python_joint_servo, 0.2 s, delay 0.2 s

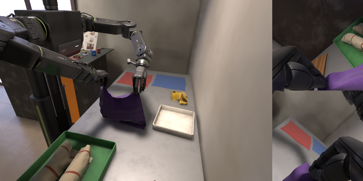R joints 106 58 -141 136 11 0 56, 334 -73 1028, 7 36 -93, 16 92 37, 0, tips 12 37 104, 17 41 105, 2 39 106, -11 38 102, -23 40 91. L joints 87 15 -106 77 -45 29 125, 526 -119 1043, 1 -29 -96, -5 96 -29, 0, tips 12 -37 105, 15 -43 106, 4 -44 106, -11 -39 102, -23 -40 92. Torso joints 831. Base. Camera 678 -727 1383, -21 85 -48, 97 25 3
right.servo_j([1.855, 1.017, -2.458, 2.368, 0.192, 0.000, 0.986])
right.gripper.move(0.000)
right.move_thumb(0.012, 0.037, 0.104)
right.move_index(0.017, 0.041, 0.105)
right.move_middle(0.002, 0.039, 0.106)
right.move_ring(-0.011, 0.038, 0.102)
right.move_little(-0.023, 0.040, 0.091)
left.servo_j([1.522, 0.254, -1.843, 1.339, -0.792, 0.513, 2.186])
left.gripper.move(0.000)
left.move_thumb(0.012, -0.037, 0.105)
left.move_index(0.015, -0.043, 0.106)
left.move_middle(0.004, -0.044, 0.106)
left.move_ring(-0.011, -0.039, 0.102)
left.move_little(-0.023, -0.040, 0.092)
torso.move(0.831)
base.move(0.000, 0.000, 0.000)

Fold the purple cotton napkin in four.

right.servo_j([1.965, 1.107, -2.443, 2.447, 0.229, 0.064, 1.017])
right.gripper.move(0.001)
right.move_thumb(0.016, 0.059, 0.093)
right.move_index(0.016, 0.027, 0.098)
right.move_middle(0.004, 0.031, 0.102)
right.move_ring(-0.010, 0.039, 0.102)
right.move_little(-0.023, 0.041, 0.092)
left.servo_j([1.540, 0.375, -1.760, 1.417, -0.744, 0.580, 2.129])
left.move_thumb(0.016, -0.063, 0.093)
left.move_index(0.017, -0.028, 0.100)
left.move_middle(0.004, -0.035, 0.102)
